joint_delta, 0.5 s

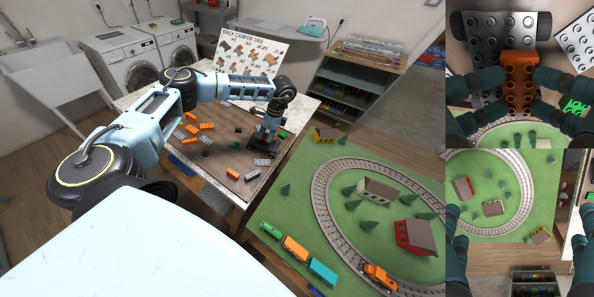R joints 132 6 -120 29 -49 115 111, 543 -167 1302, 0 0 -100, 0 100 0, 112, tips 19 -66 131, 19 66 131, -19 66 131, -19 -66 131. L joints 87 35 -94 79 -92 83 56, 550 179 934, 1 0 -100, 98 20 1, 20, tips 19 18 108, 19 -19 107, -19 -18 107, -19 18 108. Torso joints 716. Base. Head 40 53. Camera 108 47 1409, 46 39 -79, 64 -76 0

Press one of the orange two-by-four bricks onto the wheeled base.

R485477496452495513480500i500500500m500500500 L494495498488500499494485t500497499i500506498m500506498r500494497 T498 B500500500
